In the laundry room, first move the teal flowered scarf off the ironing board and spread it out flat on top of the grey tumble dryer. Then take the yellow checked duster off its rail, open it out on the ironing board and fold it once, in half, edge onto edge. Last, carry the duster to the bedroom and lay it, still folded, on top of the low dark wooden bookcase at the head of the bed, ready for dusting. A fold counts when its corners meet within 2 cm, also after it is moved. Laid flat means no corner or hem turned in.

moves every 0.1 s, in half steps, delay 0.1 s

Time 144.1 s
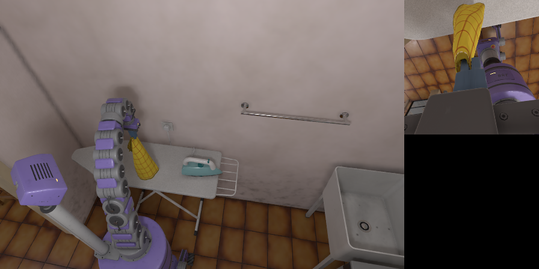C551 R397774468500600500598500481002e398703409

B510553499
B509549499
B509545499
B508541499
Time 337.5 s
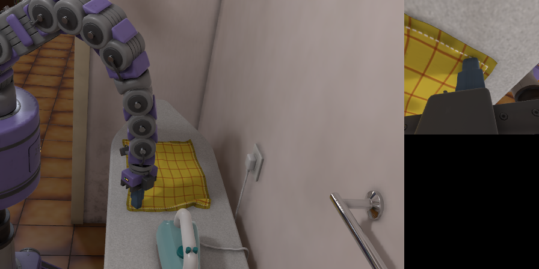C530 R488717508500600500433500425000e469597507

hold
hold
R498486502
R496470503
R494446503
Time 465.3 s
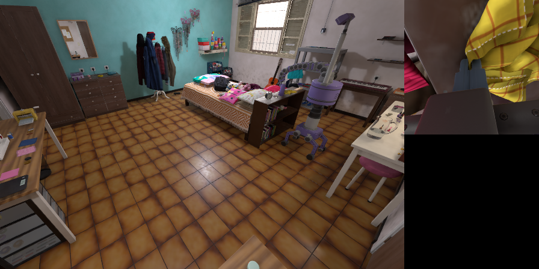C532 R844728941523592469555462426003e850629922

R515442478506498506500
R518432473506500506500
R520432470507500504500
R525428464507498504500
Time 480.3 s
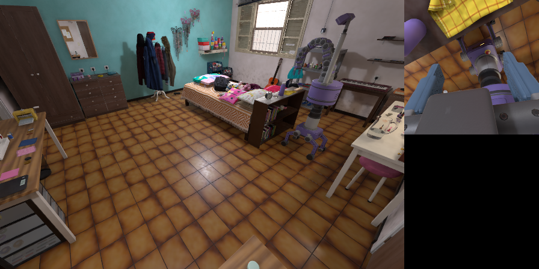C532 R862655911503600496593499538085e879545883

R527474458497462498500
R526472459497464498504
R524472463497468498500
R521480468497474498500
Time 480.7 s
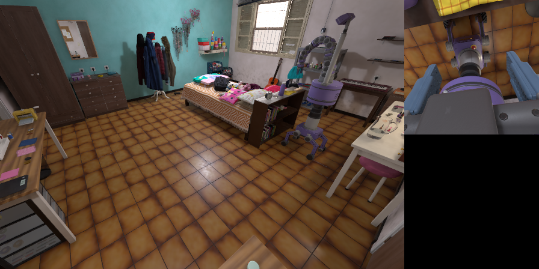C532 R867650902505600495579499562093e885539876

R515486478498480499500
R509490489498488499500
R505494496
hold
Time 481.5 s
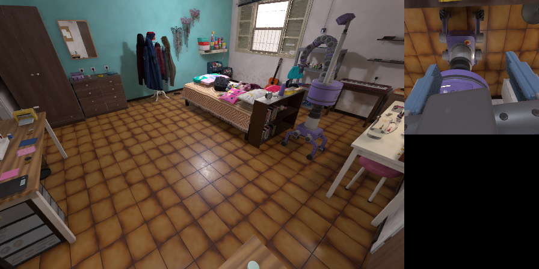C532 R869649899506600494569500572086e888538873

R472558537504484505461
R467574546504482505500
R463580548504480505460
R461584549504480505463
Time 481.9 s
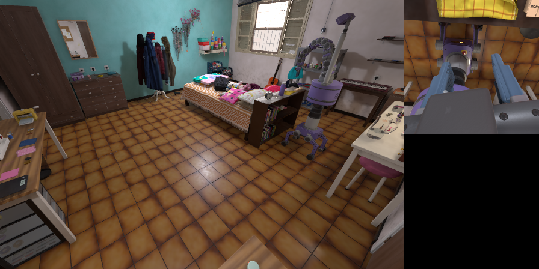C532 R863663908504600496561501579050e882547883

R463584548506480506460
R469590542506478506463
R477596533504476505500
R484598521505476503500
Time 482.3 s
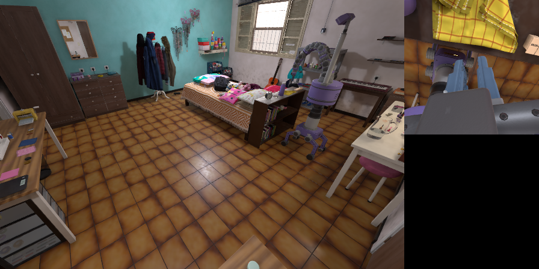C532 R855682918501600499547501588014e874563896

R490600513506474501500
R497596505504476500500
R499592502504478500500
R501576498503486502500
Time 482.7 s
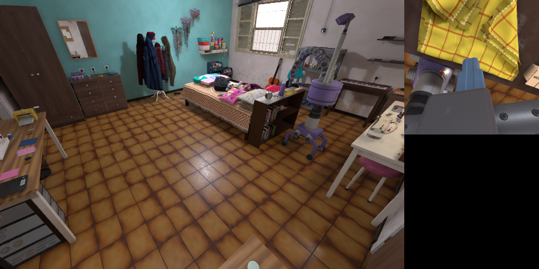C532 R853704920501600501531499595000e868581904

R501558498502492501500
R503550499
R500552500
R498550499
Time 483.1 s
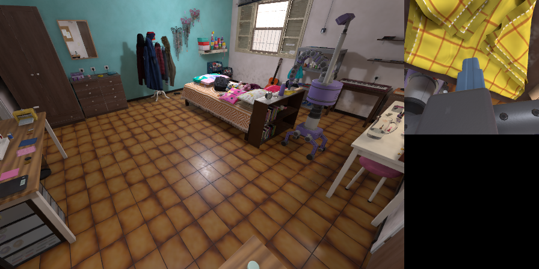C532 R853717920501600501526498597000e864594908

R502548497
R502540497
R501528498
R500514500
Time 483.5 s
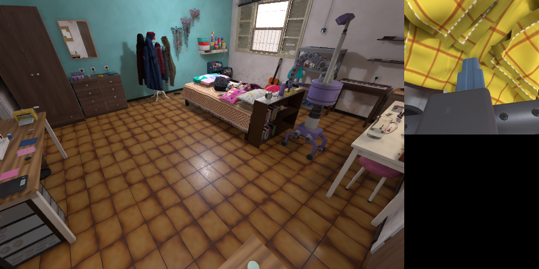C532 R853728920501600501526498597000e862604910

hold
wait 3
R501498498
R501500498
hold
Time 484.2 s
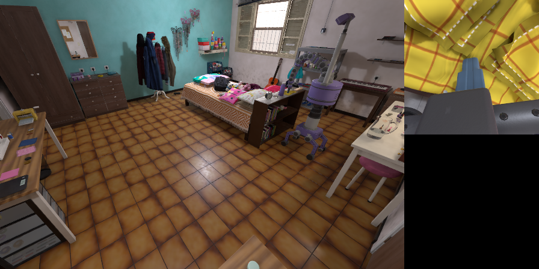C532 R853729920501600502526498597000e862606910

hold
R501498498
R503500502500500500513
R505498507
R505498512500500500527
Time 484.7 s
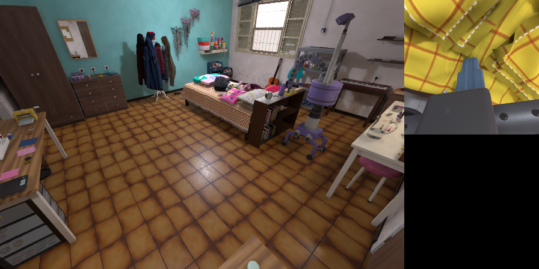C532 R853729920501600502526498597000e862607910

R505498515
R505498515500500500540
R506498513
R507498511500500500540
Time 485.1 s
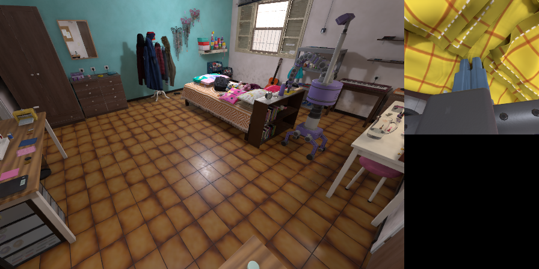C532 R854729924500600502526498597009e864607912

R506500513502500501536
R504498514502500501540
R505498512
R504500514500500500536
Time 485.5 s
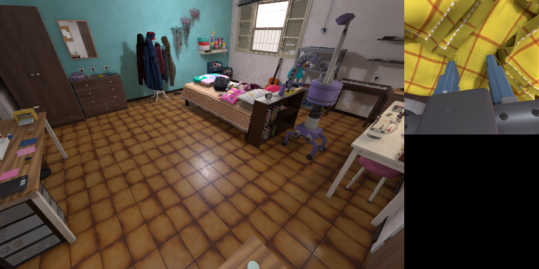C532 R855729927500600502526498597045e866608913

R505500515
R504498516501500498531
R504498514
R504500509
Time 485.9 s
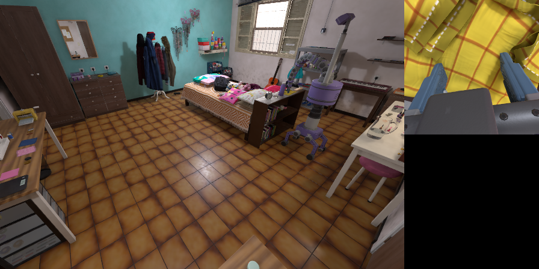C532 R856729930500600501526499597081e867608914

R502500504502500501500
hold
hold
R502492501503500499490
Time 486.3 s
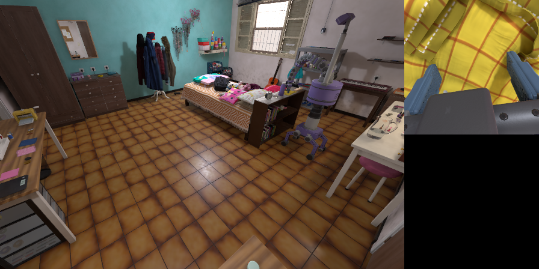C532 R857729931500600501526499597094e868609914

R502488504503498499490
R503484506503498499490
R504486509503500499470
R504490509
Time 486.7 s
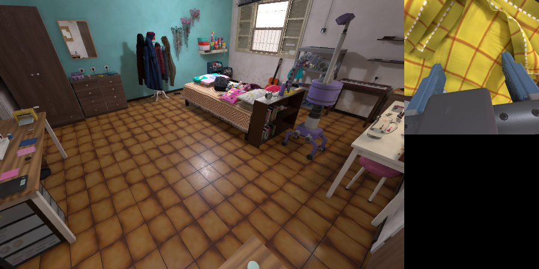C532 R857728932500600502525498597080e868607914

R504494509500500500469
R504496509
R503498511500500500474
R503498511
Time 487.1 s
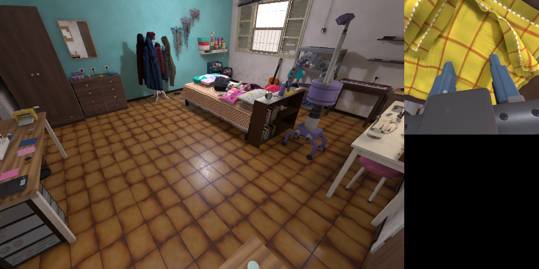C532 R858727935501600503526497597044e869607915

R503496511502500501478
R503494511
R505496512500500500481
R505500512
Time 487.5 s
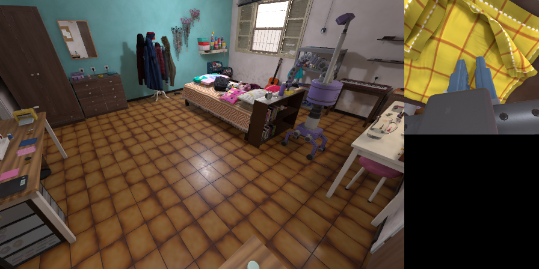C532 R858727937500600503525497597013e870607916

R504502509
R503504506
R503506506
hold
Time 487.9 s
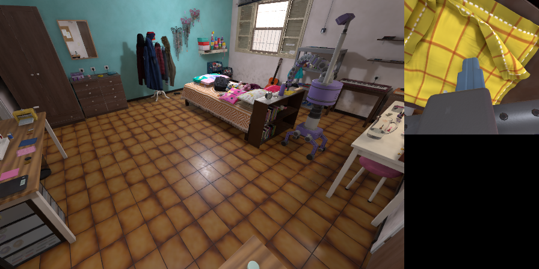C532 R859727940500600502526497597000e870609917

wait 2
R501498498
hold
R501500498
hold
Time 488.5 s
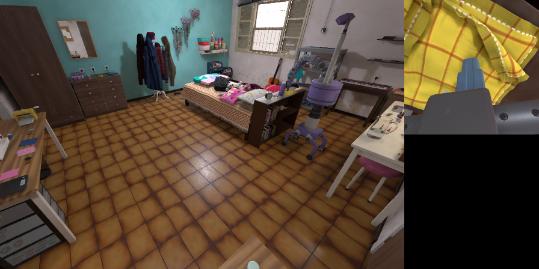C532 R859728941500600503525497597000e870610917

hold
R501498498
R502500501500500500513
R503500506
R505500512502500501527
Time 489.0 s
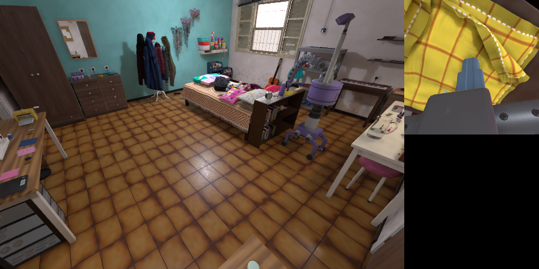C532 R859729941501600503525497597000e870610917

R505498515
R505498515500500500523
R504498514
R505500512501500498519
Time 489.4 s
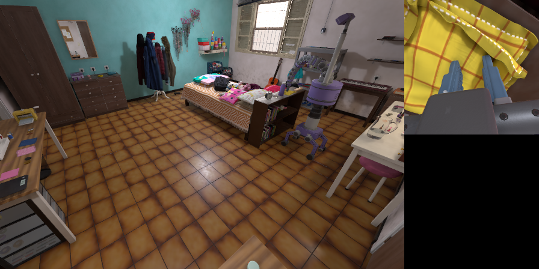C532 R860729944500600503525497597035e870612918

R505500512
R505500512500500500519
R505500515
R505498515502502501518
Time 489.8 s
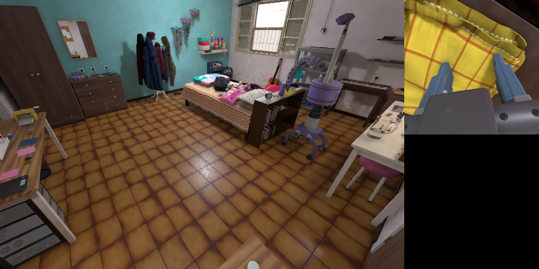C532 R861729947501600503525497597062e870613919

R504498514
R505498512501500498518
R505500515
R504500509
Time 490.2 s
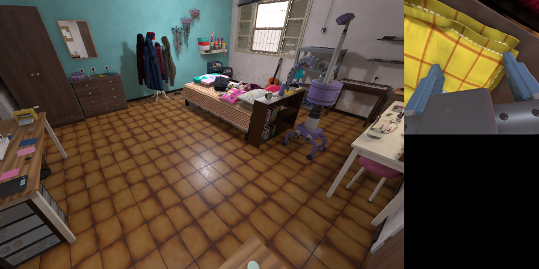C532 R862729950501600503526497597089e870614920

R502500504502500501500
hold
hold
hold
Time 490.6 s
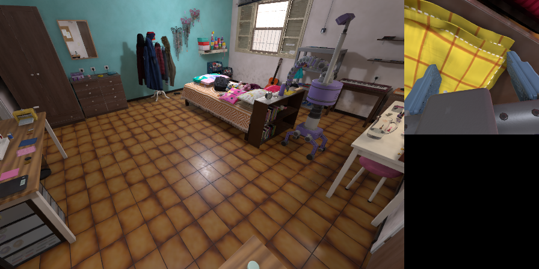C532 R862729952500600502526498597094e871614920

R503488499
R502474501
R503448499
R504428498500498500500
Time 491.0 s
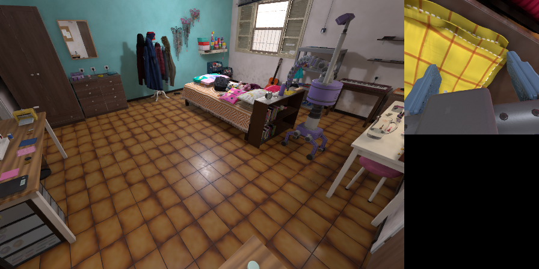C532 R862726952501600503526497597094e871612920

R503416490500490500500
R502418480498482499500
R500418472498474499500
R502424464498468499500
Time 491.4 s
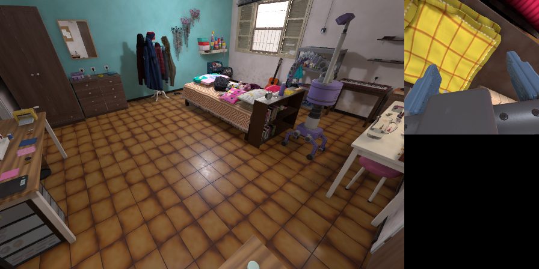C532 R862709950500600503516497599094e875597918

R502426464498464499500
R501428462498464499500
R500426461498466499500
R500424463497466498500
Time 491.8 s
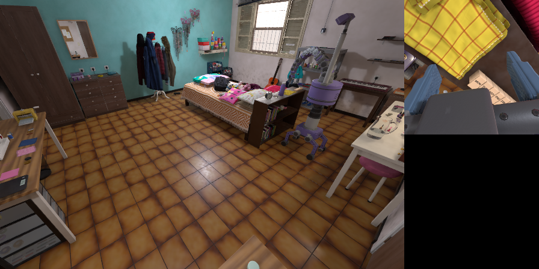C532 R862694942500600503491497600094e879582913

R500426461497466498500
R498428464498466499500
R499434465497468501500
R499442469497472501500
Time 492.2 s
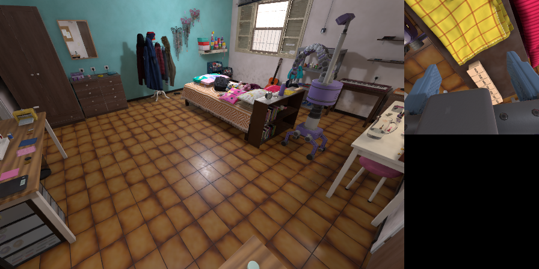C532 R862678935500600502467498594094e883568905

R499458477498480499500
R502474485498488499500
R501486494498494499500
hold
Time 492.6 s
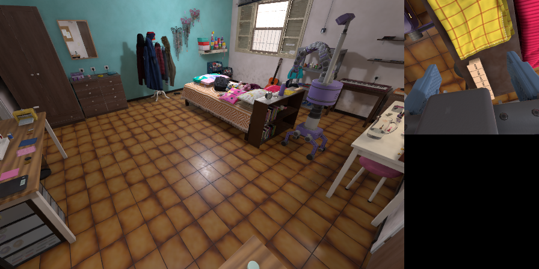C532 R862671931500600501455499589094e885561900

hold
hold
R499504495500496500495
R495516493500490500481
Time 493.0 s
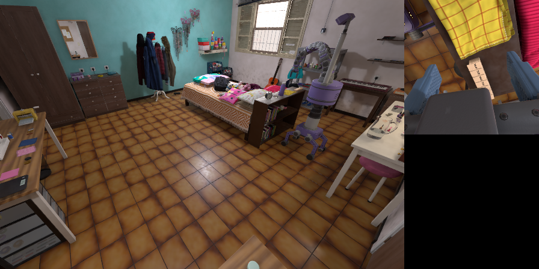C532 R862671931500600501454500589094e885561900

R489532487500480500500
R485546482502472501477
R482556478502466501500
R483562477500462500476
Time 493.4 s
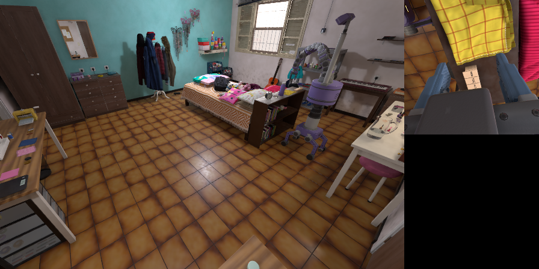C532 R860679928500600501440499580062e883565902

R482566476499462502500
R483564477501462503475
R483562477502462501500
R483564474502462501476
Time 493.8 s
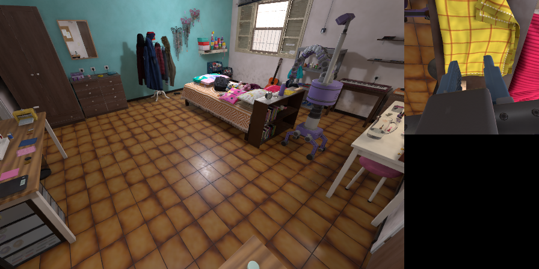C532 R856694923499600501420499560029e878575904

R482564476502462501500
R482560478501464503483
R488556481499470502500
R489550487502478501500
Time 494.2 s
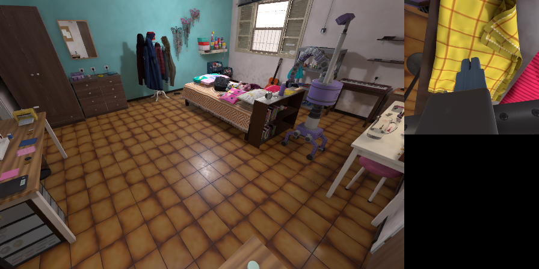C532 R852708918498600500407499535000e871587906

R493548492502488501500
R500550493
R501552498
R500550500
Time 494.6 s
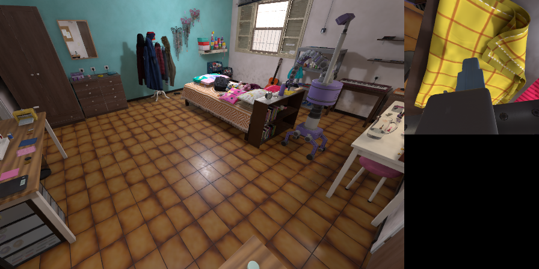C532 R851720917498600500404498528000e867597907

R501542498
R501530498
R501514498
R503502499
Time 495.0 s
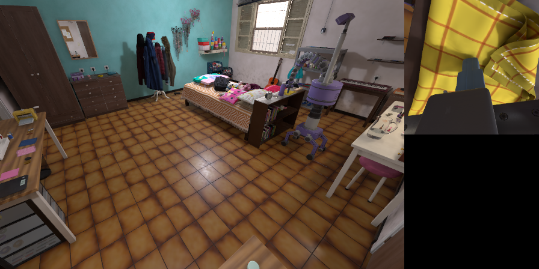C532 R850728917498600500404498528000e864606909

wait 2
R501498498
hold
R501498498
R501500498
hold
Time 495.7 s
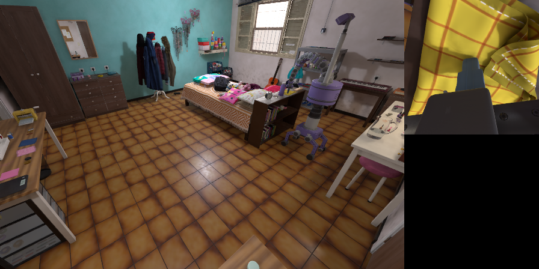C532 R850729917498600500404498528000e864607909

hold
R500498500500500500513
R496498502
R490498501500500500525
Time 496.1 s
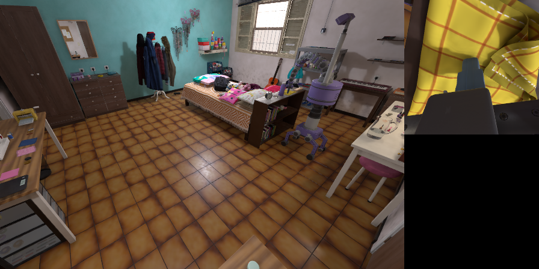C532 R850729917498600500404498528002e864607909

R487496502
R486496501502500501521
R486498501
R487498502500500500518
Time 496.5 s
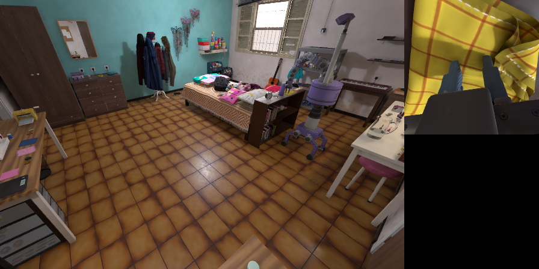C532 R848729918498600501404498528035e862607908

R487498502
R486498501500500500518
R485498503
R486498504500500500519
